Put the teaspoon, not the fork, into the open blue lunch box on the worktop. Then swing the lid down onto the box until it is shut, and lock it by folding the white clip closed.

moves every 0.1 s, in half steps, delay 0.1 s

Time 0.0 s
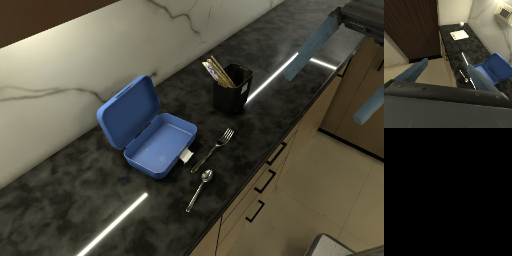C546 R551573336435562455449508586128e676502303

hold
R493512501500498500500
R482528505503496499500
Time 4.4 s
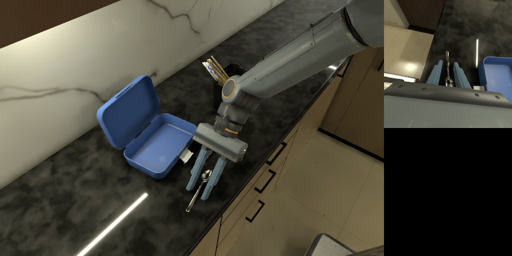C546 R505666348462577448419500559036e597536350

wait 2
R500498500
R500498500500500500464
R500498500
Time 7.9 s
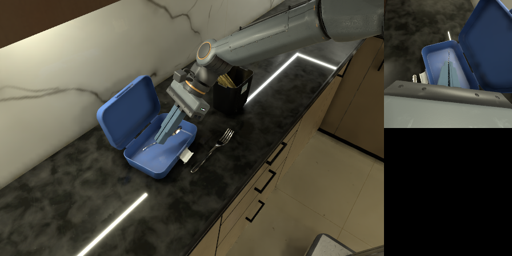C546 R478660385446577466447500585002e592549360

R503530499
R502522501
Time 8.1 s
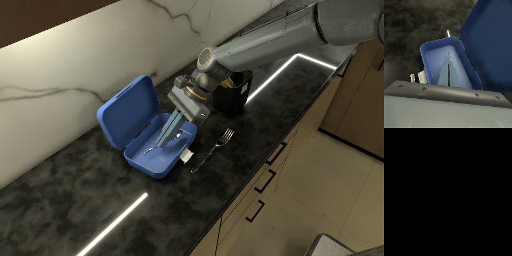C546 R478663385446577466447500585002e591550361

R500512500500500500524
R500506500
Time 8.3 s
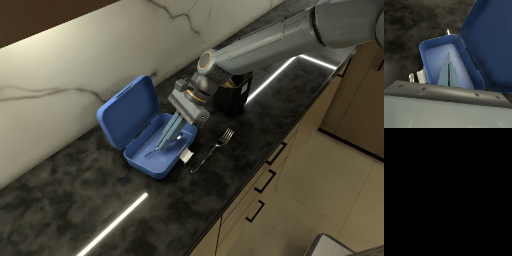C546 R478664385446577466447500585002e591551361

hold
R500500500
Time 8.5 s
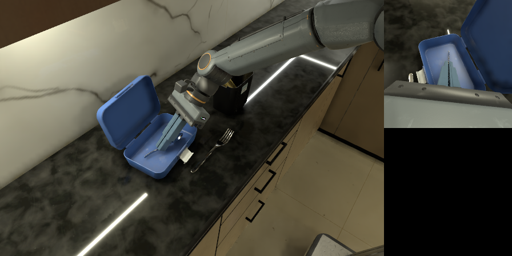C546 R479664385446577466447500585007e591551361

hold
hold
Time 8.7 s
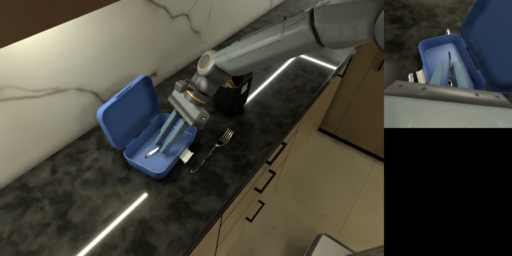C546 R478664385446577466447500585026e590551361

hold
hold
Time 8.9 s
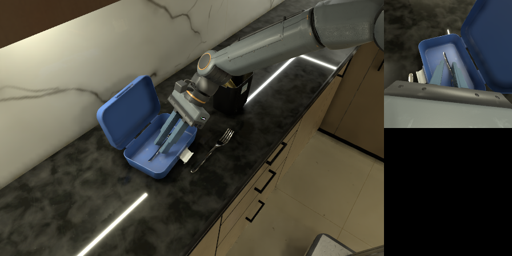C546 R478664385446577466447500585026e590551361

R504482502
R505460502502498501500
